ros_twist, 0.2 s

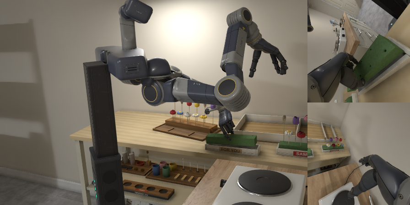R 486 -294 495, 1 1 -100, 100 -8 1, 96, tips 15 -12 123, 21 106 124, 4 106 125, -13 107 122, -28 104 102. L 576 134 82, 32 -38 -87, 70 72 -5, 31, tips 14 -17 124, 15 -82 125, 6 -45 62, -10 -43 56, -22 -42 50. Base. Camera -286 -1393 743, 27 93 -25, 95 -30 -7

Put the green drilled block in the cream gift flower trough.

right_twist: {linear: {x: 0.000, y: 0.000, z: 0.000}, angular: {x: 0.00, y: 0.00, z: 0.00}}
right_gripper: {position: 0.096}
right_thumb: {thumb_x: 0.000, thumb_y: 0.000, thumb_z: 0.000}
right_index: {index_x: 0.000, index_y: 0.000, index_z: 0.000}
right_middle: {middle_x: 0.000, middle_y: 0.000, middle_z: 0.000}
right_ring: {ring_x: 0.000, ring_y: 0.000, ring_z: 0.000}
right_little: {little_x: 0.000, little_y: 0.000, little_z: 0.000}
left_twist: {linear: {x: 0.032, y: -0.008, z: -0.026}, angular: {x: 0.17, y: 0.18, z: 0.08}}
left_gripper: {position: 0.016}
left_thumb: {thumb_x: 0.006, thumb_y: -0.001, thumb_z: 0.004}
left_index: {index_x: 0.000, index_y: 0.000, index_z: 0.000}
left_middle: {middle_x: 0.000, middle_y: 0.000, middle_z: 0.000}
left_ring: {ring_x: 0.000, ring_y: 0.000, ring_z: 0.000}
left_little: {little_x: 0.000, little_y: 0.000, little_z: 0.000}
cmd_vel: {linear: {x: 0.000, y: 0.000}, angular: {z: 0.00}}
